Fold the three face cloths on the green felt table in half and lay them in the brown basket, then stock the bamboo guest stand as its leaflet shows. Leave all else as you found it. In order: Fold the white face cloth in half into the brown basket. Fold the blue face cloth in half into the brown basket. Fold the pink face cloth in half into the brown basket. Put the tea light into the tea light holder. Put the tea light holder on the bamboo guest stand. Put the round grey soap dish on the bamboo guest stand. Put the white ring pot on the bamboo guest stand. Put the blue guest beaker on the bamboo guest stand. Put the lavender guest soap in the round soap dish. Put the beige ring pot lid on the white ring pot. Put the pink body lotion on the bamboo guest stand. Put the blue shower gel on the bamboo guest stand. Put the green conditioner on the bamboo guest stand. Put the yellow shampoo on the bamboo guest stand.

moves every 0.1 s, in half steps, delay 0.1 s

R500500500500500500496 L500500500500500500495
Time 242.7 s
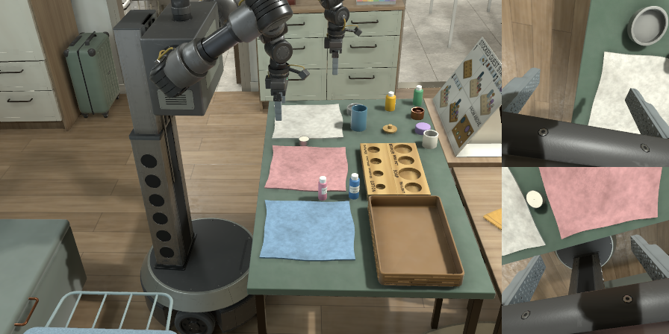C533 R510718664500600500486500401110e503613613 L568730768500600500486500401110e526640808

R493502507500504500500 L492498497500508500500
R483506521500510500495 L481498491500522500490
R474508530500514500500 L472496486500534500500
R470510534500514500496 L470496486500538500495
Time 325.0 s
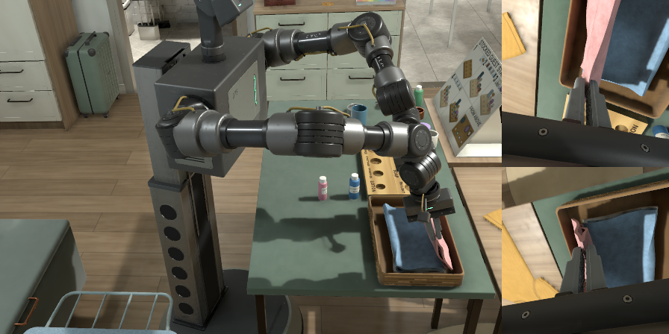C533 R600735518529596498405529508004e524646503 L604735572529596498405529508005e573643629

R470526502499500492500 L470526502499500492500
R470528502501500492500 L470528502499500492500
R470530502501500492500 L468530502501500492500
R468532502499500492500 L468532502501500492500
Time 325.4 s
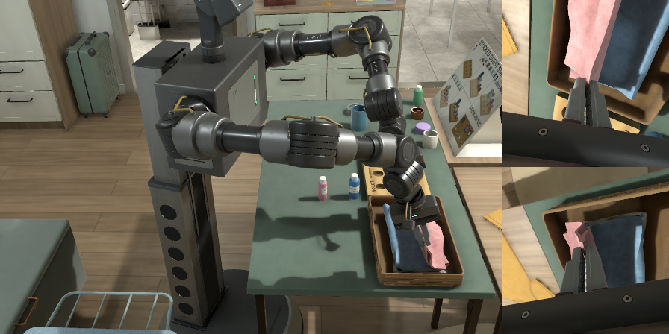C533 R594741519534594497406534508004e521648496 L598741573534594497406534508004e574645628

R466534503499500492500 L468532502499500492500e494512483
R468532502499500492500 L468532504499500492500
R470528502499500494500 L468530504499500492500
R474526502499500494500 L474526504
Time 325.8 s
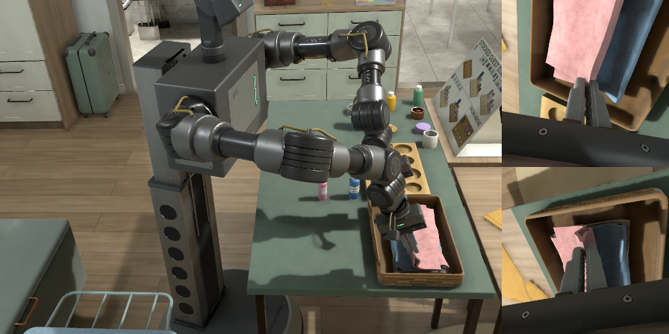C533 R587747519539592497408539508004e517652490 L592747573539592496408539508004e573648625

R478524503499500494500 L478522501499500494500
R482520501 L482520501
R484516502499500496500 L484518500501500496500
R488512502 L488512502
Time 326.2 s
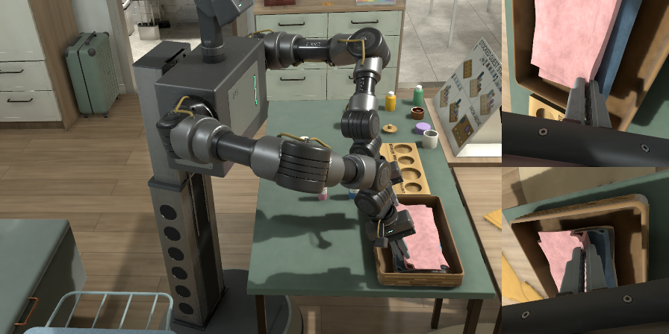C533 R583752520542591496410542507004e515655487 L587752574542591496410542507004e572652622

R492510501 L492508501499500496500
hold
R498502500500500498500
hold
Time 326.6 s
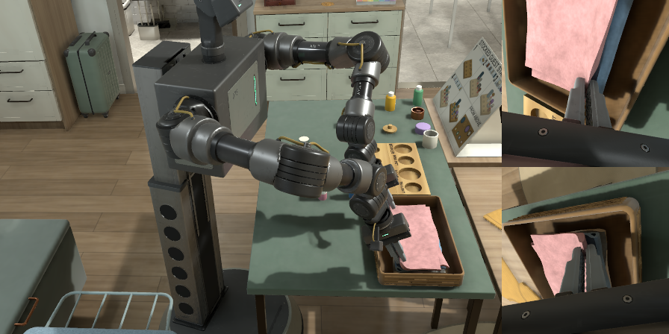C533 R581754520543590496410543507004e515656486 L585754574544590496411544507004e571653621

hold
hold
R500496500500500500510
R500494500500500500513
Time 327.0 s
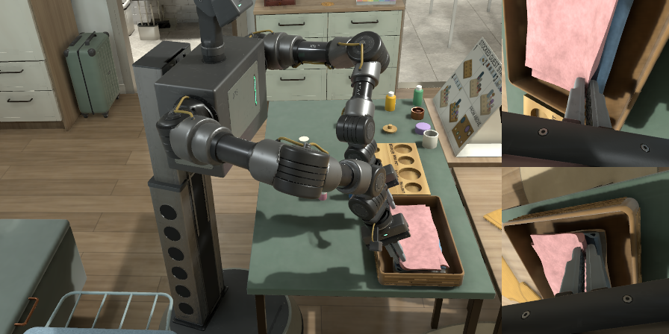C533 R581754520544590496410544507004e515656486 L585754574544590496411544507004e571653621

R498494500
R498496500500500500511
R498494500
R498494500500500502500
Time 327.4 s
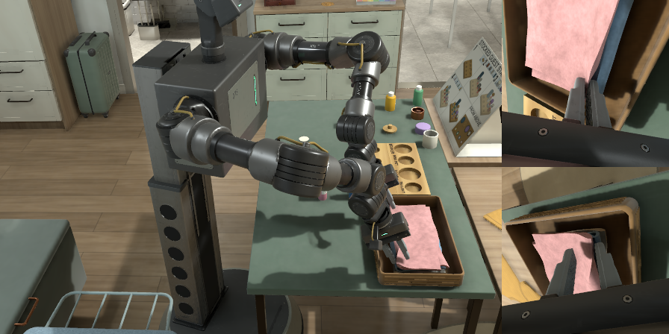C533 R581753520544590496410544507025e514656486 L585754574544590496411544507004e571653621

R494490501501500510500
R494484503502500518503
R494480503501500522500
R492482501501500522500
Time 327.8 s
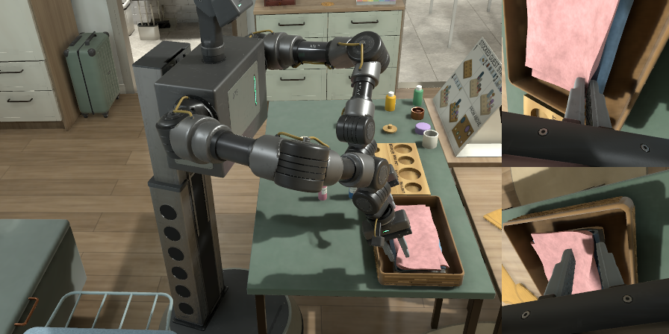C533 R580751520536593497407536508028e515653487 L585754574544590496411544507004e571653621

R492482501501500522500
R494482501501500522500
R496488501502500514500
R496496501501500506500
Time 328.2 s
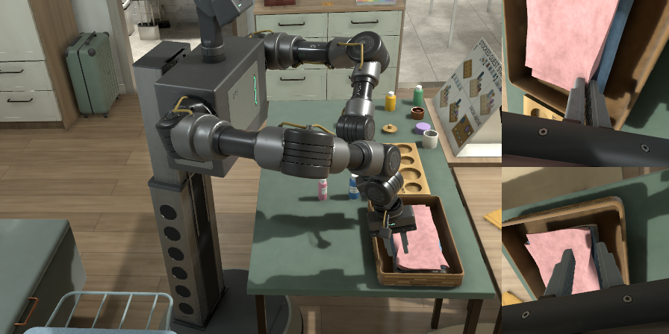C533 R578747520522598498403522508028e518649492 L585754574544590496411544507004e571653621

hold
L498500500
hold
R502502502501500504494
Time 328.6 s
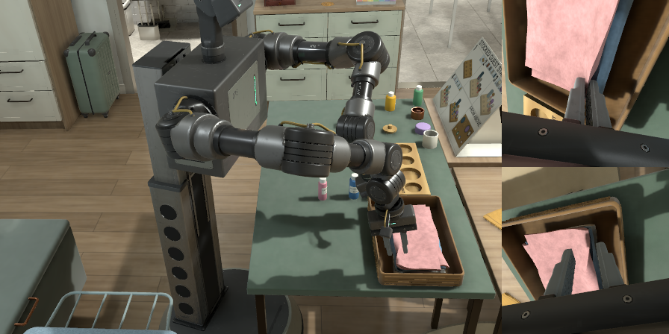C533 R578747520521598498403521508028e518649492 L585754574544590496411544507004e571653621

R504506499501500508500
R506510499500500512486
R504512497500500514500
R504512497500500516494
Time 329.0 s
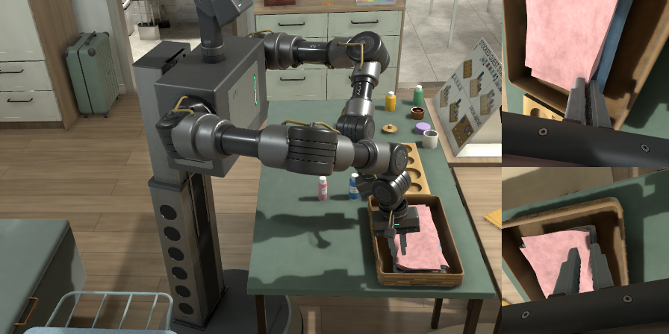C533 R579748520515599499401515508014e520650495 L585754574544590496411544507004e571653621

R504510499502500516500
R504510499502500514493
R506510499500500514500
R504512499500500512500
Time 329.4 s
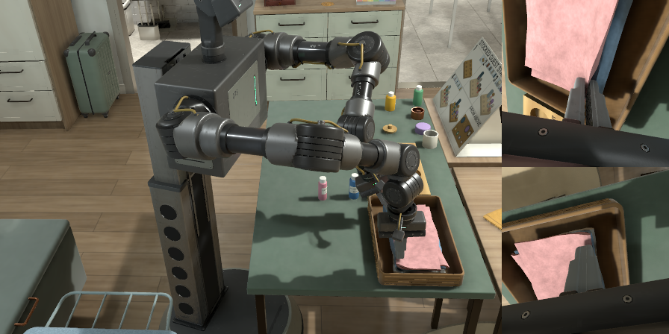C533 R580751520504600500400504508000e524652500 L585754574544590496411544507004e571653621

R502512500
R500512500
R500512498
R500514498
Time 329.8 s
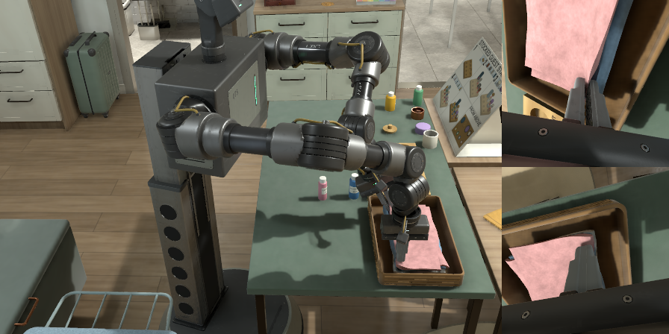C533 R580753520500600500400500508000e527654504 L585754574544590496411544507004e571653621

R500516500
R502512502
R504504501
R508500501
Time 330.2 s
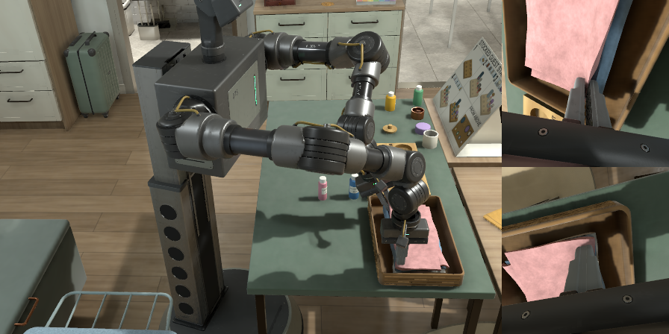C533 R581756519500600500400500508000e528656504 L585754574544590496411544507004e571653621

R510500499
R510500499
R510500501
R510500501
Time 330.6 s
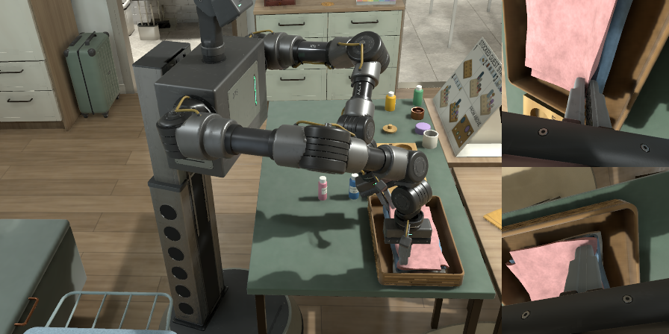C533 R582756519500600500400500508000e528657506 L585754574544590496411544507004e571653621

R508500501
R508500499
R510500499
R510502501
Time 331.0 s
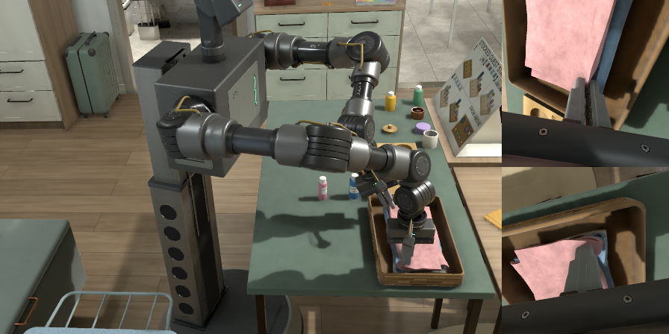C533 R584756519500600500400500508000e529658508 L585754574544590496411544507004e571653621

R510502501
R508500501
hold
hold
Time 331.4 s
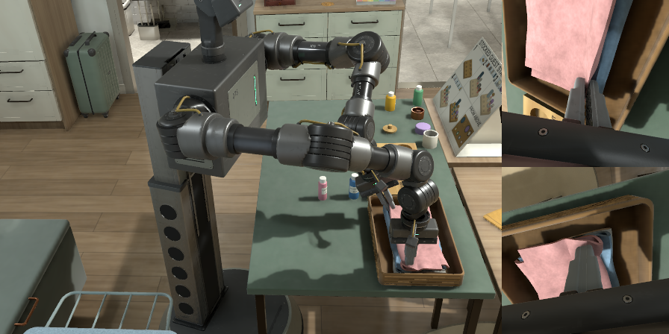C533 R586756519500600500400500508000e531658510 L585754574544590496411544507004e571653621

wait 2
R502492500
R504482499
R506476499
R506478499
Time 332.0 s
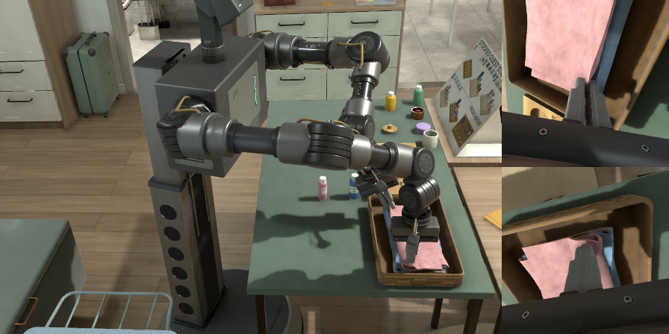C533 R587754519500600500400500508000e531657510 L585754574544590496411544507004e571653621

R518488498
R534498495
R541504492
R543504492
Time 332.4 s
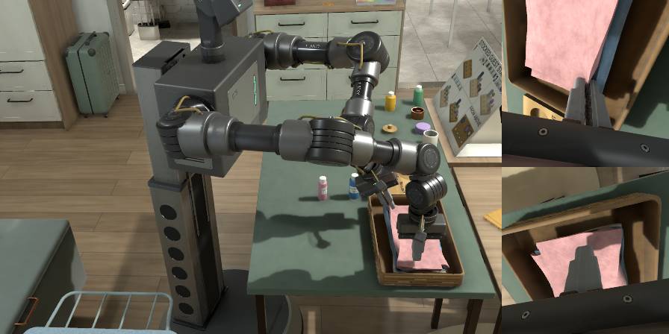C533 R591752518500600500400500508000e532657514 L585754574544590496411544507004e571653621

R541504492
R539504492
R528508496
R514512498
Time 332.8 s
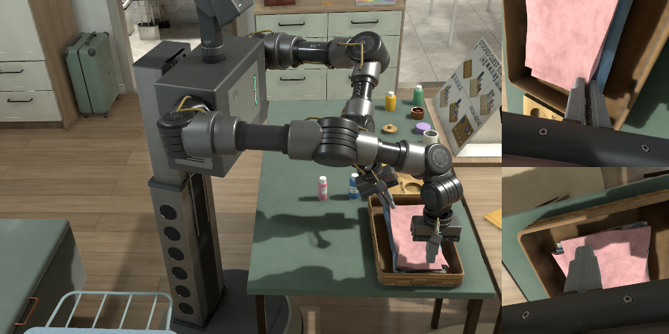C533 R599753517500600500400500508000e537665525 L585754574544590496411544507004e571653621

R506516499
R504518497
R504518499
R504516499
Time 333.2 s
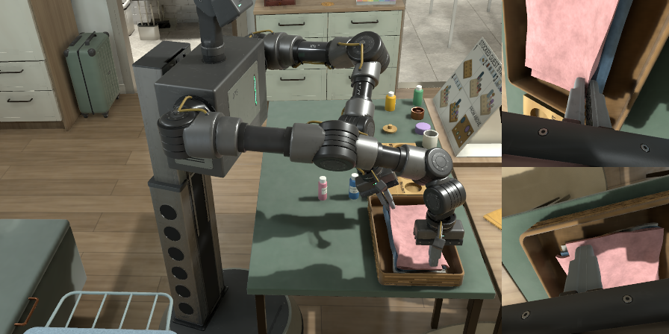C533 R601756516500600500400500508000e538670529 L585754574544590496411544507004e571653621

R502512500
hold
hold
hold
R502502502499500496500
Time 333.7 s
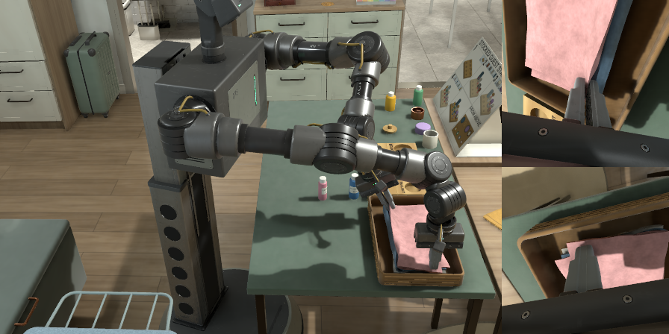C533 R601758516500600500400500508000e538672530 L585754574544590496411544507004e571653621

R504504501499500492500
R506502501501500492500
R506500503501500494500
R508500503499500496500
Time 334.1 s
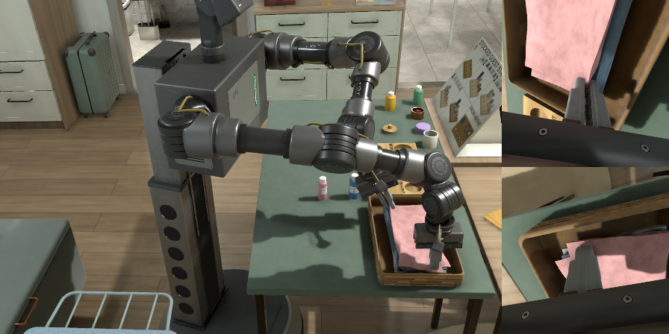C533 R602758517504600500400504508000e537670527 L585754574544590496411544507004e571653621

R509500505499500496500
R509500505499500494500
R508500503499500494500
R508500503499500494500
